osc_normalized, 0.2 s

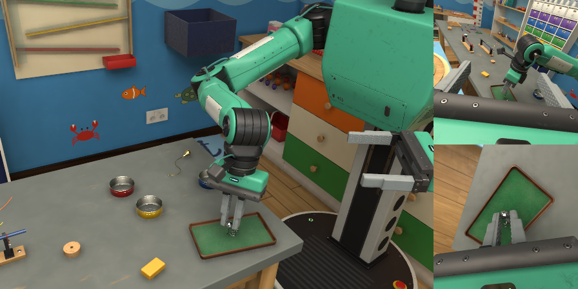R 648 65 833, 14 8 -99, 48 -88 0, 15. L 531 239 1046, 73 -68 -7, -67 -73 7, 110. Camera 1083 517 1386, -55 -66 -51, -79 61 7

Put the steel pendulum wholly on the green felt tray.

[0.027, -0.004, -0.145, -0.023, 0.042, 0.001, 0.80, 0.000, 0.000, 0.000, 0.000, 0.000, 0.000, -1.00]
